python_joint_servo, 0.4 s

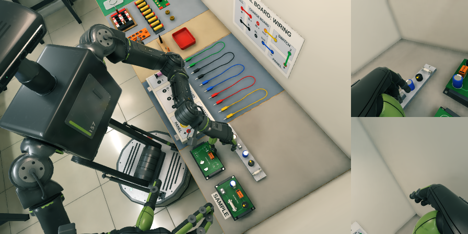R joints 46 44 -1 123 -105 74 -104, 465 -174 1278, 20 90 -39, 98 -16 13, 96, tips 15 -12 123, 21 106 124, 4 106 125, -13 107 122, -28 104 102. L joints 33 24 -52 111 8 -82 79, 496 50 887, 14 -30 -94, -96 -28 -5, 34, tips 15 -13 125, 15 -80 125, 6 -44 74, -10 -40 66, -22 -40 59. Torso joints 459. Camera 558 -192 1749, -30 34 -89, 94 29 -20
right.servo_j([0.800, 0.776, -0.013, 2.153, -1.838, 1.293, -1.818])
right.gripper.move(0.096)
right.move_thumb(0.015, -0.012, 0.123)
right.move_index(0.021, 0.106, 0.124)
right.move_middle(0.004, 0.106, 0.125)
right.move_ring(-0.013, 0.107, 0.122)
right.move_little(-0.028, 0.104, 0.102)
left.servo_j([0.583, 0.414, -0.915, 1.936, 0.139, -1.437, 1.381])
left.gripper.move(0.034)
left.move_thumb(0.015, -0.013, 0.125)
left.move_index(0.015, -0.080, 0.125)
left.move_middle(0.006, -0.044, 0.074)
left.move_ring(-0.010, -0.040, 0.066)
left.move_little(-0.022, -0.040, 0.059)
torso.move(0.459)

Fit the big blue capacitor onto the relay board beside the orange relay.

right.servo_j([0.796, 0.776, -0.011, 2.154, -1.838, 1.291, -1.819])
left.servo_j([0.608, 0.285, -0.902, 1.832, -0.018, -1.627, 1.570])
left.move_thumb(0.015, -0.014, 0.125)
torso.move(0.460)
